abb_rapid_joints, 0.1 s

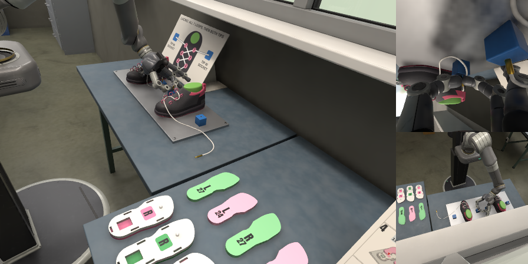R joints 24 53 37 112 104 -82 -99, 627 -130 53, 29 -68 -68, 93 38 1, 0, tips 0 -12 157, 30 94 177, 0 9 161, -30 95 176. Torso joints 754. Base. Camera 50 -923 532, 56 59 -58, 76 -64 9
MoveAbsJ [24.3,53.0,37.3,111.9,103.5,-82.4,-98.6], vmax, fine, tool0;
g_MoveTo 0.0;
Set_thumb [0.0,-12.0,157.0];
Set_index [30.3,94.2,176.5];
Set_middle [0.0,9.1,161.3];
Set_ring [-30.3,95.0,176.3];
Set_torso [753.9];
Set_base [0.0,0.0,0.0];

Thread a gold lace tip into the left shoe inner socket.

MoveAbsJ [24.2,53.6,37.0,111.6,103.4,-82.3,-98.9], vmax, fine, tool0;
Set_thumb [0.0,-5.1,153.9];
Set_index [30.3,95.1,176.6];
Set_middle [0.0,-4.9,152.3];
Set_ring [-30.3,95.0,176.4];
Set_base [-0.1,0.0,0.0];
